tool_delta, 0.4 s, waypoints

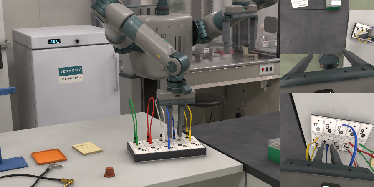R 111 519 1604, -3 99 13, -98 0 -21, 26. L 378 247 1796, 0 100 0, -83 0 -56, 128. Camera 575, -1 22 97, 100 2 0

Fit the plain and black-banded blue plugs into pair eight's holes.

R495501504500500500500 L500500500500500500500
